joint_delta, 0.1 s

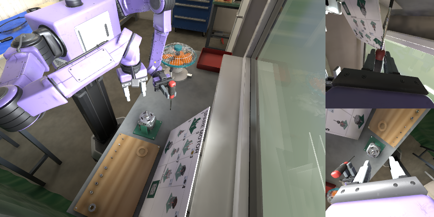R joints 92 50 99 120 -41 -123 -30, 413 -146 293, -1 0 -100, -60 -80 0, 54. L joints 112 -7 12 120 -60 109 -46, 488 35 170, 80 -60 -7, 60 80 0, 27. Torso joints 828. Base. Camera 721 -513 755, -29 58 -76, 89 46 1

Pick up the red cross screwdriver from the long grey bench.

R505398482421477516513500 L498501500499496504500473 B500500500
